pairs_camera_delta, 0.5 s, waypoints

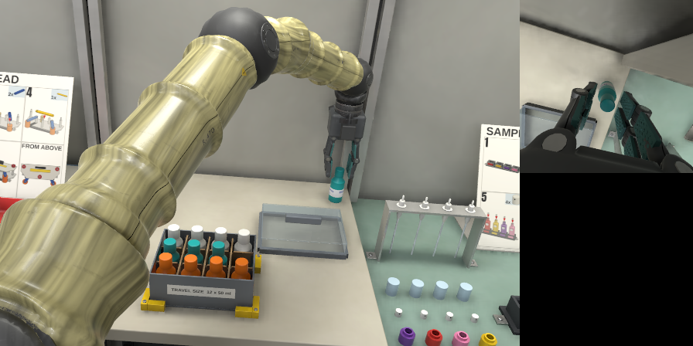R 198 -14 1209, -6 88 46, 100 7 0, 42. Camera 639, 7 -88 -47

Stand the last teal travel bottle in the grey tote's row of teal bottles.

position x=+1 y=+2 z=+1 rotation rx=+0.8 ry=-0.5 rz=+0.0 grip=-40
